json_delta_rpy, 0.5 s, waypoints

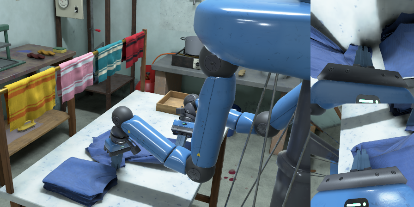R 324 233 65, -67 42 -62, 55 83 -3, 3. L 333 476 18, 17 8 -98, -42 91 1, 3. Base. Camera -790 598 759, 90 -21 -39, -21 -98 5

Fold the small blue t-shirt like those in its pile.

{"right": {"position": {"x": 0.2, "y": -0.1, "z": 0.1}, "rotation": {"roll": -0.1, "pitch": 0.1, "yaw": 0.0}, "grip": 0.00}, "left": {"position": {"x": -3.9, "y": 11.7, "z": 39.8}, "rotation": {"roll": 2.4, "pitch": -6.0, "yaw": -6.9}, "grip": 0.00}}
